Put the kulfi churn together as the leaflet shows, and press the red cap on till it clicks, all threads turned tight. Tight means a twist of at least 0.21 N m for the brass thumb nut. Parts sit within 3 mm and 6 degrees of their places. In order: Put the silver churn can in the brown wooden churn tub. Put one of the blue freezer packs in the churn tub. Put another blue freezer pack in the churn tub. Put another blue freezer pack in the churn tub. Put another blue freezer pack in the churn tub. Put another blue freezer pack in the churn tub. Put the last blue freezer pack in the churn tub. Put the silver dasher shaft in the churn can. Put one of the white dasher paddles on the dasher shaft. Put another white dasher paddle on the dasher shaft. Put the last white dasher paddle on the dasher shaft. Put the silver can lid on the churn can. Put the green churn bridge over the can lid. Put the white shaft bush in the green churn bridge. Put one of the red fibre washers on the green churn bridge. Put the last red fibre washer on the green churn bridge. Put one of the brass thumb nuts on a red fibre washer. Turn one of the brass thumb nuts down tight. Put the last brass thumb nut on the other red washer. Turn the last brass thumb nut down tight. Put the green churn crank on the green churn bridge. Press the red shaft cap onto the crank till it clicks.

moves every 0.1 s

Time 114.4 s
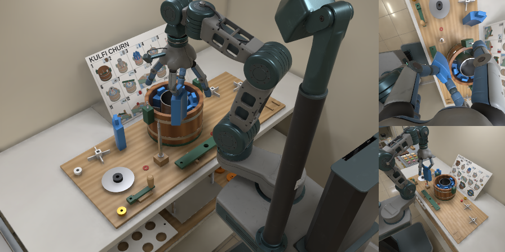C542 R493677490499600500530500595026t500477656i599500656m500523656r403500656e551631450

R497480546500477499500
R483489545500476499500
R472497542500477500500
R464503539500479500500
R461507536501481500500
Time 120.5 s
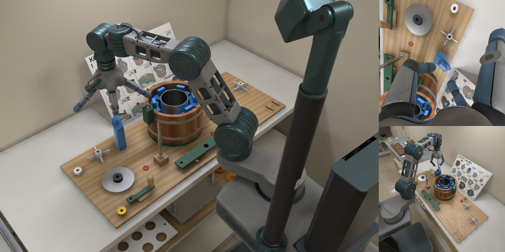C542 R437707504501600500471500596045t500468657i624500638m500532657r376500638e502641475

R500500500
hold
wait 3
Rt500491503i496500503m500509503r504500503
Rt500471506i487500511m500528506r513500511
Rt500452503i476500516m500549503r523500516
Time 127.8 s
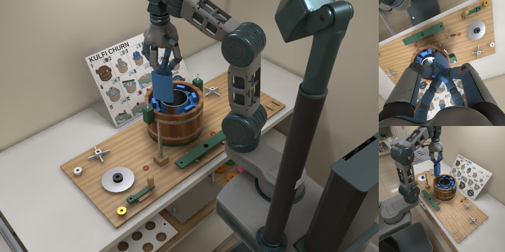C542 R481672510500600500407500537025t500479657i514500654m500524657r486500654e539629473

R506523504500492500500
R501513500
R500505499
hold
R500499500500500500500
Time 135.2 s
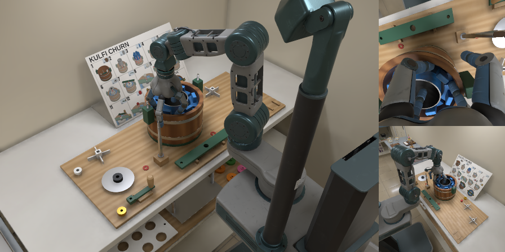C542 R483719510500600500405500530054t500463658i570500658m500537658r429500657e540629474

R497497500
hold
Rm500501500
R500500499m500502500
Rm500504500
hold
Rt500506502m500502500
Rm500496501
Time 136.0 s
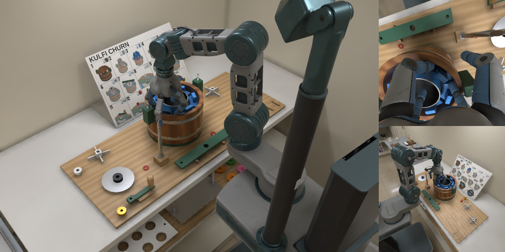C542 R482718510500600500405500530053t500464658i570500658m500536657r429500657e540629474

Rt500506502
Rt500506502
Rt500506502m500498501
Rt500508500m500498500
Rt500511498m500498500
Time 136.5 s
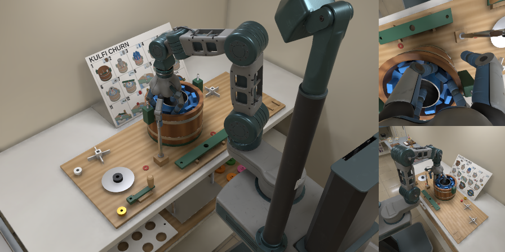C542 R482718510500600500405500530039t500474661i570500658m500532658r429500657e540629474

Rt500512497m500498501
Rt500512497m500497501
Rt500512496
Rt500513495
Rt500515494
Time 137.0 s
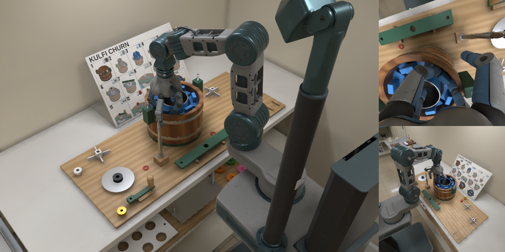C542 R482718510500600500405500530028t500484660i570500658m500531660r429500657e540629474

Rt500516493m500497500
Rt500517491
R497499502t500518490
R497497502
R498496502t500517490
R499497501500499500500
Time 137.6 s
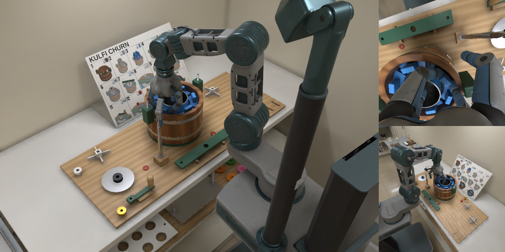C542 R483717510500600500405500530027t500490657i570500658m500536662r429500657e541629474

R499497501500498500500
R499498501
R499500501500499501500
R499502501
R499502501
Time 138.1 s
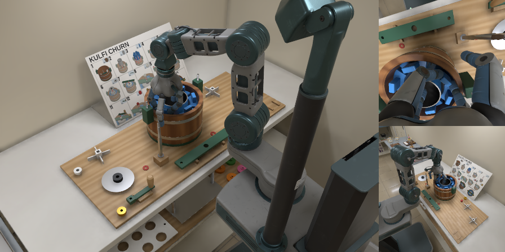C542 R483717510500600500404500528026t500492656i570500658m500537662r429500657e541629474

hold
hold
Rt500495503m500498499
Rt500494500m500504499
hold
Rt500494499m500504499
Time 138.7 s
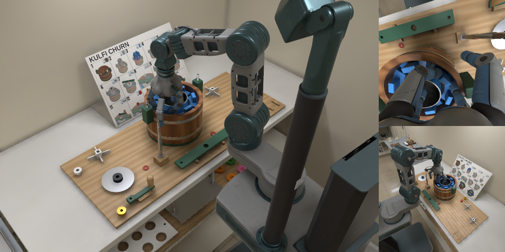C542 R483718510500600500404500528032t500487656i570500658m500539661r429500657e541629474

Rt500494499m500504499
Rt500494499m500504499
Rt500494498
Rt500494498m500504498
Rt500494498
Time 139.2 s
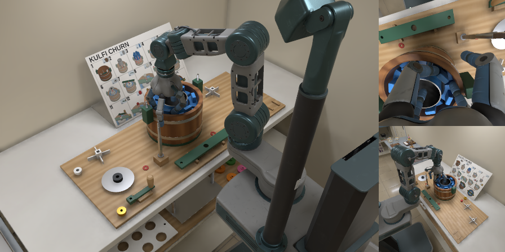C542 R483718510500600500404500528042t500478655i570500658m500540659r429500657e541629474

R499500499500499500500t500493499m500502499
Rt500489501m500498498
Rt500485503m500494498
Rt500488503m500491498
Rt500494502m500494500
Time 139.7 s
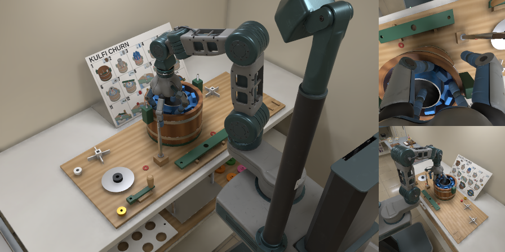C542 R482718510500600500404500527056t500461656i570500658m500536656r429500657e541629474

R503500499t500498501m500496501
R507501497t500498502m500502501
R507501496t500497503m500503501
Rm500504501
Rt500490504
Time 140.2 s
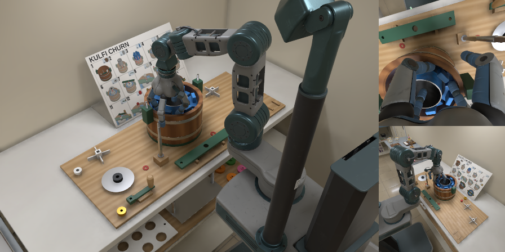C542 R484718510500600500404500527050t500466657i570500658m500535657r429500657e542629474

Rt500484503
Rt500483502
Rt500491501m500496501
Rt500508500
Rt500506502m500496501
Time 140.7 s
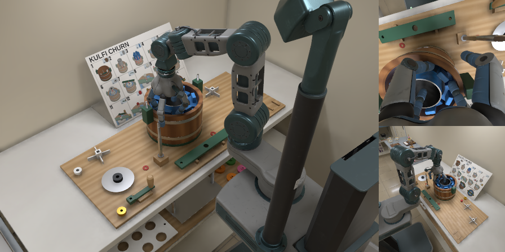C542 R484718510500600500404500527050t500465658i570500658m500534658r429500657e542629474

Rm500496501
Rt500501502m500496501
Rt500501502m500496501
Rt500502501m500496501
Rt500503501m500496501
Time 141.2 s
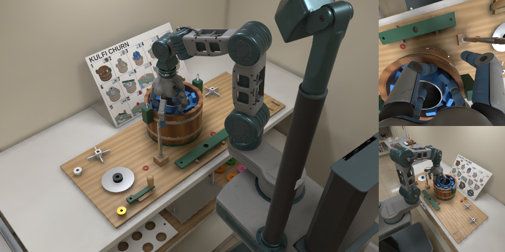C542 R484718509500600500404500527040t500472660i570500658m500530660r429500657e542629474

Rt500503501m500496501
Rt500503501m500496501
Rt500503500m500495500
Rt500503500m500494499
Rm500494499
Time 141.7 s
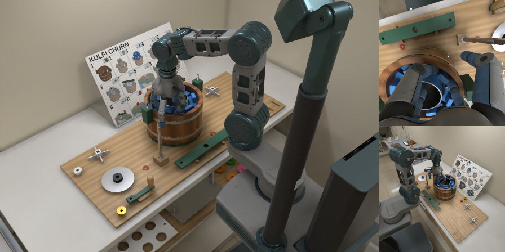C542 R484718509500600500404500527032t500476661i570500658m500528662r429500657e542629474

Rt500503501
R501500500
R501498500
R501497500t500502500
R500497501500499500500t500503500
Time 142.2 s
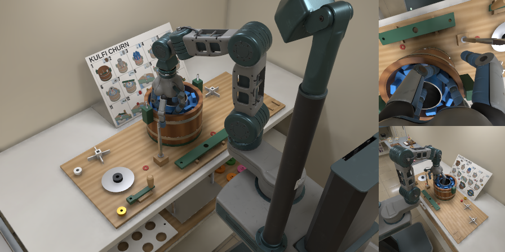C542 R484717509500600500404500527030t500479662i570500658m500528662r429500657e543629473

Rt500504500
R499499501500498500500
R499501501t500504500
R500503501t500504499
R500503501t500504499m500494498
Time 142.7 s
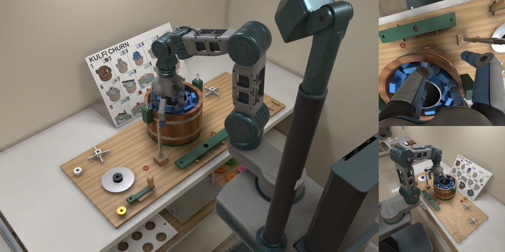C542 R484718509500600500403500525028t500481663i570500658m500528662r429500657e542629474

hold
hold
Rt500494499m500506500
Rm500505499
Rt500494499
Rt500494499m500504499
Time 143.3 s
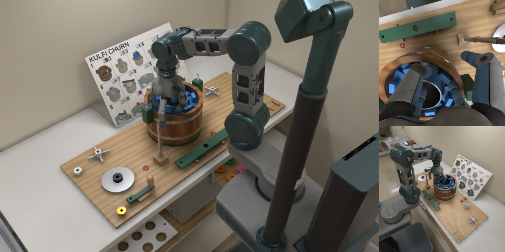C542 R484718510500600500403500525037t500476662i570500658m500532662r429500657e542629474

Rt500494498m500504499
Rt500494498m500504499
Rt500494498m500504499
Rt500494498m500504499
Rt500494498m500503499
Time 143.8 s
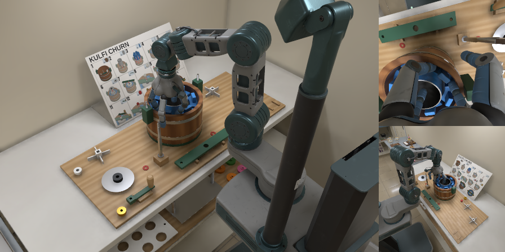C542 R484718510500600500403500525050t500468659i570500658m500537660r429500657e542629474

Rt500494497
R501500499t500494497m500500498
Rt500493498
Rt500491500m500498498
R501500498t500491503
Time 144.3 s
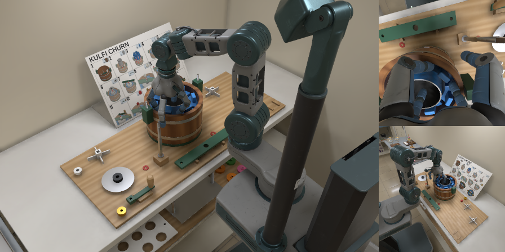C542 R484718510499600500403500525056t500462655i570500658m500537658r429500657e542629474

R500500496t500497504m500499500
R500501495t500504503
Rt500506502
R500502496t500506502
Rt500500503
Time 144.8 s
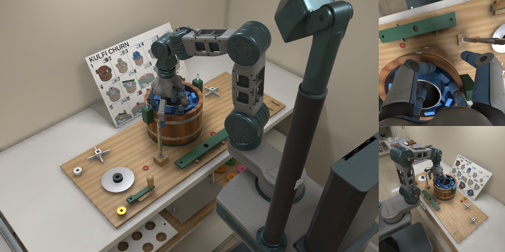C542 R484718509500600500403500525049t500469658i570500658m500537658r429500657e542629474

Rt500495503
Rt500505501m500494500
Rt500506502m500496501
hold
Rt500506501m500499501
Rt500506501
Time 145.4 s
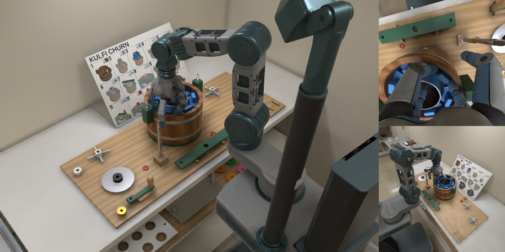C542 R484718509500600500403500525039t500474661i570500658m500532659r429500657e542629474

Rt500507500m500499500
Rt500511498
Rt500515494
Rt500518491
Rt500518490
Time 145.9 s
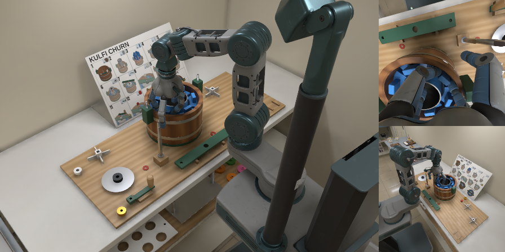C542 R484718509500600500403500525027t500487659i570500658m500533659r429500657e542629474

Rt500517490
Rt500517490
Rt500517489
hold
R498499498t500516489
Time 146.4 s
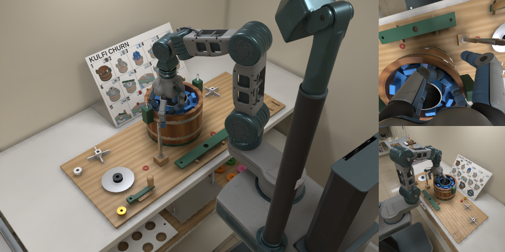C542 R484718509499600500403499526026t500494655i570500658m500539660r429500657e542629474

R498497498
R498496499
R497497499
R497498500
R497499501
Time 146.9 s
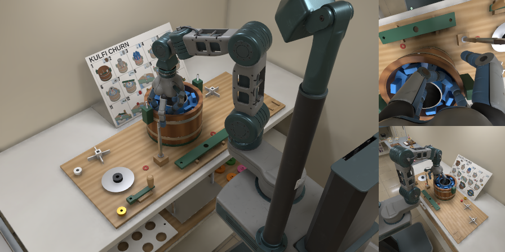C542 R484717509500600500403500526026t500496654i570500658m500542661r429500657e542629474

hold
R498502500
hold
R498502499
hold
hold
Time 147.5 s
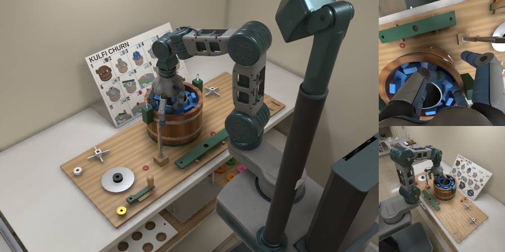C542 R484718510499600500403499526026t500497653i570500658m500542661r429500657e542629474

R498501499t500493500m500499498
hold
Rm500499499
Rt500494499
Rt500494499m500500499
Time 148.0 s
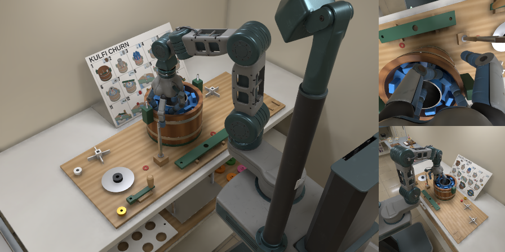C542 R484718510500600500403500526033t500488653i570500658m500540659r429500657e542629474

Rt500494498
Rt500493499
Rt500491501m500500499
Rt500487504m500500499
Rt500482506
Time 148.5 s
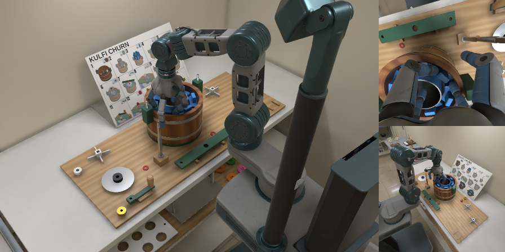C542 R484718510500600500403500526046t500474654i570500658m500539657r429500657e542629474

Rt500482505m500500499
Rt500485503m500500499
Rm500500499
R501500498t500489501m500500499
R502500497t500489501
R502500496t500488501m500500499
R503500496t500488501m500500499
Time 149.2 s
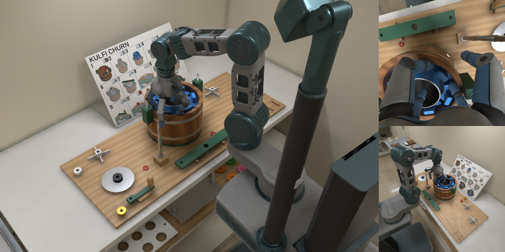C542 R483718510499600500403499525057t500460657i570500658m500537655r429500657e542629474

R503500496500500499500t500488502m500500499
hold
Rt500501501
Rt500509501m500496501
Rt500506502
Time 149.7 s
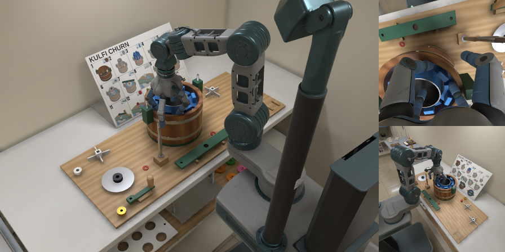C542 R483718510500600500403500524054t500463658i570500658m500536654r429500657e542629474

Rt500506502
Rt500506502
Rt500506502
Rt500506501
Rt500506501
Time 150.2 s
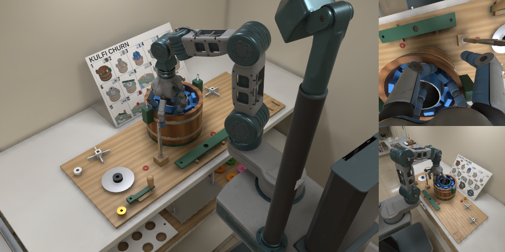C542 R484718509500600500403500524041t500472660i570500658m500532655r429500657e542629474

Rt500506501
Rt500507500
Rt500511497m500499500
Rt500515495m500498501
Rt500516493
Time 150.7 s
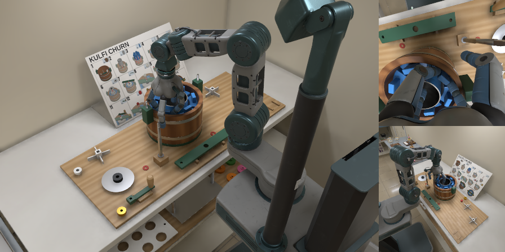C542 R484718509500600500403500525029t500485659i570500658m500533656r429500657e542629474

Rt500517491
Rt500517490
Rt500517490
R499498499t500517490
R499497499t500516490
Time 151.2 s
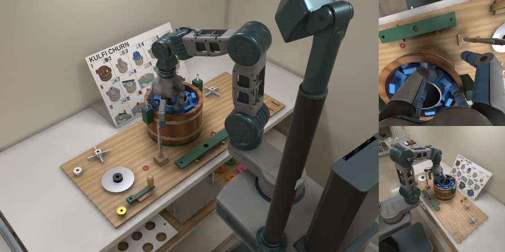C542 R484718509500600500403500525027t500493656i570500658m500539658r429500657e542629474

R498497500t500516490
R498498501
R497499501
R498500501
R498502500
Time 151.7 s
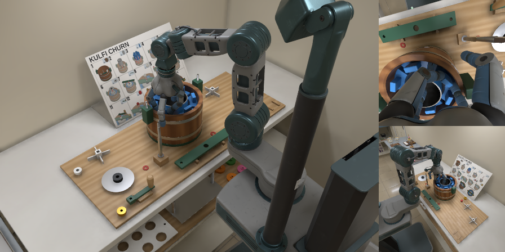C542 R484717510500600500403500525026t500496654i570500658m500542659r429500657e542629474

R498503500
hold
hold
Rt500494500m500492498
Rm500489497
Rt500494499
